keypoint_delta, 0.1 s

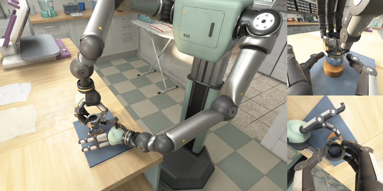R -204 506 533, 0 100 1, -100 0 6, 54, tips 0 -36 145, 23 27 147, 0 35 147, -23 26 147. L -197 561 530, -90 11 41, 42 1 91, 58, tips 0 40 145, 23 -103 129, 0 -37 146, -23 -103 129. Base. Camera 619, 1 59 81, 100 -1 0

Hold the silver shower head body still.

R501505500485500500514500499t500519496i500488497m500490499r500490498 L500500500t500500500i500501500m500500500r500501500 B500500500
